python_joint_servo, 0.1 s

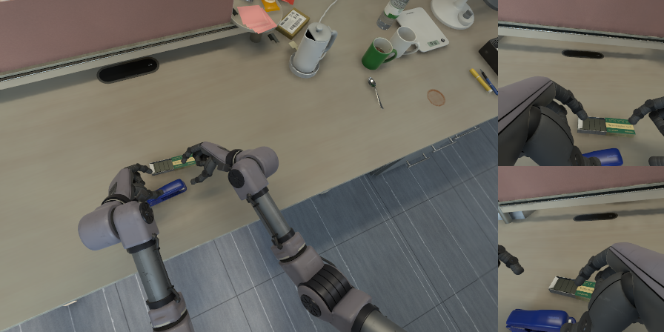R joints 45 -13 58 18 -61 27, 721 -31 90, 1 68 -73, 99 -13 -11, 33, tips 15 13 124, 23 79 126, 5 44 74, -11 40 66, -27 37 59. L joints 46 -9 63 19 -69 27, 722 78 115, -1 -65 -76, -98 -13 12, 33, tips 15 -14 124, 23 -79 126, 5 -44 74, -11 -40 66, -27 -38 59. Torso joints 365. Base. Camera 419 108 929, 26 -32 -91, -48 -86 16
right.servo_j([0.777, -0.221, 1.019, 0.308, -1.066, 0.471])
right.gripper.move(0.033)
right.move_thumb(0.015, 0.013, 0.124)
right.move_index(0.023, 0.079, 0.126)
right.move_middle(0.005, 0.044, 0.074)
right.move_ring(-0.011, 0.040, 0.066)
right.move_little(-0.027, 0.037, 0.059)
left.servo_j([0.801, -0.152, 1.094, 0.323, -1.198, 0.475])
left.gripper.move(0.033)
left.move_thumb(0.015, -0.014, 0.124)
left.move_index(0.023, -0.079, 0.126)
left.move_middle(0.005, -0.044, 0.074)
left.move_ring(-0.011, -0.040, 0.066)
left.move_little(-0.027, -0.038, 0.059)
torso.move(0.365)
base.move(0.000, 0.000, 0.000)

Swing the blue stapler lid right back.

right.servo_j([0.792, -0.224, 0.995, 0.309, -1.052, 0.471])
right.move_thumb(0.016, 0.013, 0.124)
right.move_index(0.024, 0.079, 0.125)
left.servo_j([0.816, -0.145, 1.073, 0.329, -1.192, 0.469])
left.move_thumb(0.015, -0.013, 0.124)
left.move_index(0.023, -0.078, 0.126)
left.move_ring(-0.011, -0.040, 0.065)
base.move(-0.011, -0.011, 0.015)
